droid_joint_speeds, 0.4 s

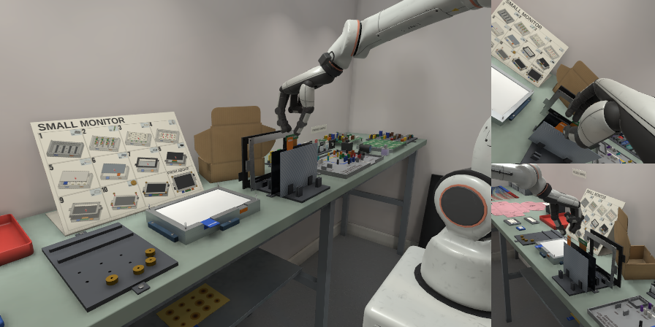R joints 22 -19 119 14 46 -48, 538 -104 222, 15 0 -99, 99 0 15, 19, tips 22 47 177, 34 87 178, 9 87 178, -14 57 93, -30 55 85. Torso joints 405. Base. Camera 34 639 339, 66 -70 -25, -73 -68 -2

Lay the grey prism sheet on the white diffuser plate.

[-0.01, 0.05, 0.13, 0.18, -0.22, -0.07, 0.91, -0.002, 0.010, 0.000, -0.002, -0.012, 0.000, 0.000, -0.011, 0.000, 0.000, 0.000, 0.000, 0.000, 0.000, 0.000, 0.000, 0.000, 0.000, 0.000]
